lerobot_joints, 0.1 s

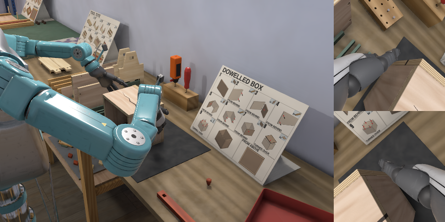R joints 54 48 -62 105 69 -56 127, 499 -109 154, 10 92 -38, 44 -38 -81, 23, tips 69 88 86, 31 122 115, 5 130 122. L joints 57 48 -65 103 72 -54 124, 502 111 154, 7 -92 -38, -46 -37 81, 23, tips 68 -87 87, 31 -122 114, 6 -130 121. Torso joints 398. Base. Camera -76 -989 739, 53 70 -48, 80 -60 1
{"right_j1.pos": 54.0, "right_j2.pos": 47.8, "right_j3.pos": -62.1, "right_j4.pos": 105.1, "right_j5.pos": 68.7, "right_j6.pos": -55.9, "right_j7.pos": 126.5, "right_grip.pos": 24, "right_thumb_x.pos": 69.0, "right_thumb_y.pos": 88.0, "right_thumb_z.pos": 86.2, "right_index_x.pos": 30.6, "right_index_y.pos": 121.8, "right_index_z.pos": 114.9, "right_middle_x.pos": 5.4, "right_middle_y.pos": 129.9, "right_middle_z.pos": 121.5, "left_j1.pos": 56.8, "left_j2.pos": 48.3, "left_j3.pos": -65.4, "left_j4.pos": 103.4, "left_j5.pos": 71.7, "left_j6.pos": -53.6, "left_j7.pos": 123.7, "left_grip.pos": 24, "left_thumb_x.pos": 68.3, "left_thumb_y.pos": -87.4, "left_thumb_z.pos": 86.8, "left_index_x.pos": 31.0, "left_index_y.pos": -121.8, "left_index_z.pos": 114.5, "left_middle_x.pos": 5.7, "left_middle_y.pos": -129.8, "left_middle_z.pos": 121.1, "t1.pos": 397.8, "forward.pos": 0.0, "left.pos": 0.0, "turn_left.pos": 0.0}

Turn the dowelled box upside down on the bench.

{"right_j1.pos": 58.6, "right_j2.pos": 43.4, "right_j3.pos": -61.7, "right_j4.pos": 95.9, "right_j5.pos": 79.0, "right_j6.pos": -64.2, "right_j7.pos": 122.7, "right_grip.pos": 24, "right_thumb_x.pos": 69.1, "right_thumb_y.pos": 88.0, "right_thumb_z.pos": 86.1, "right_index_x.pos": 30.8, "right_index_y.pos": 121.2, "right_index_z.pos": 115.2, "right_middle_x.pos": 5.9, "right_middle_y.pos": 129.7, "right_middle_z.pos": 121.9, "left_j1.pos": 61.5, "left_j2.pos": 43.4, "left_j3.pos": -65.1, "left_j4.pos": 93.7, "left_j5.pos": 81.9, "left_j6.pos": -62.9, "left_j7.pos": 120.2, "left_grip.pos": 24, "left_thumb_x.pos": 67.6, "left_thumb_y.pos": -87.3, "left_thumb_z.pos": 87.2, "left_index_x.pos": 31.2, "left_index_y.pos": -121.1, "left_index_z.pos": 114.7, "left_middle_x.pos": 5.7, "left_middle_y.pos": -130.1, "left_middle_z.pos": 121.6, "t1.pos": 397.8, "forward.pos": 0.0, "left.pos": 0.0, "turn_left.pos": 0.0}
